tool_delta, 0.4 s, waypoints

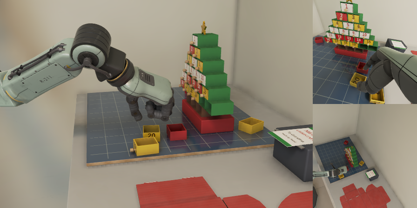R -16 282 775, -4 88 47, 100 0 8, 28, tips 20 23 149, 20 89 150, 8 52 90, -13 48 79. Base. Camera 363, 0 31 95, 100 1 0

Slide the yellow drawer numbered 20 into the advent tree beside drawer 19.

R477499539498503504499t500500501i500500500m500500500r500500500
